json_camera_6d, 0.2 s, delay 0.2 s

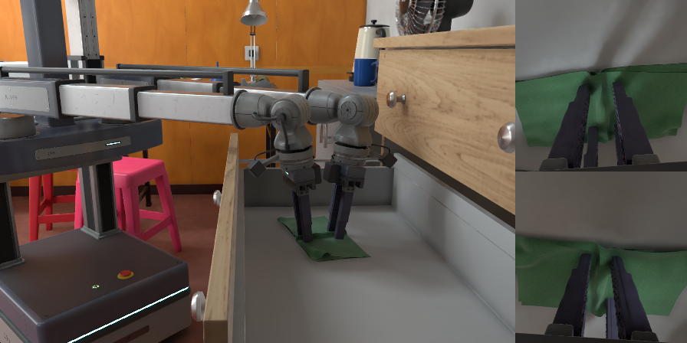R 92 120 884, 14 95 28, -24 -24 94, 22. L 156 116 900, -13 97 22, 24 25 -94, 25. Camera 922, 0 -97 -26
{"right": {"position": [0.092, 0.120, 0.884], "rotation": [-0.960, 0.199, -0.196, -0.243, -0.244, 0.939], "gripper": 0.022}, "left": {"position": [0.156, 0.116, 0.900], "rotation": [0.961, 0.071, 0.267, 0.242, 0.249, -0.938], "gripper": 0.025}}

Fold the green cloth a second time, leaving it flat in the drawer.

{"right": {"position": [0.092, 0.121, 0.884], "rotation": [-0.960, 0.198, -0.197, -0.243, -0.245, 0.939], "gripper": 0.012}, "left": {"position": [0.156, 0.117, 0.900], "rotation": [0.961, 0.072, 0.267, 0.242, 0.250, -0.938], "gripper": 0.016}}
